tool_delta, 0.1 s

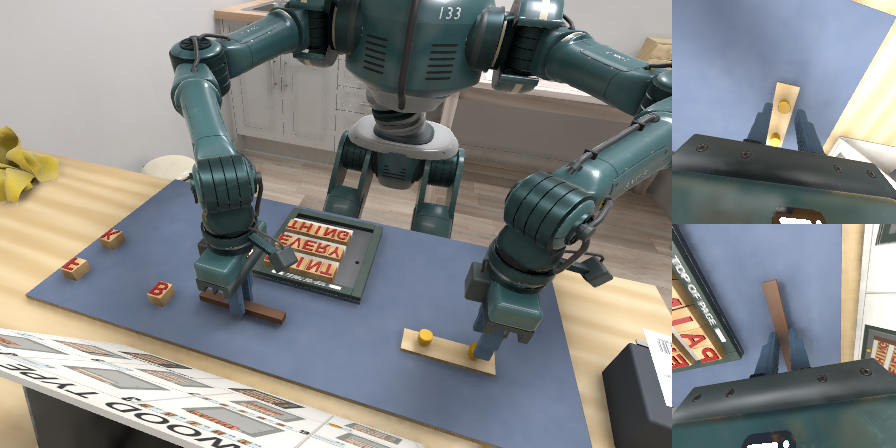R -123 435 359, -2 100 0, -30 0 -95, 15. L 216 405 286, 0 100 0, -28 0 -96, 32. Base. Camera 1248, 3 61 79, 100 -5 0

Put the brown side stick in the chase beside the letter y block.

R502498480500500502494 L500500500 B500500500
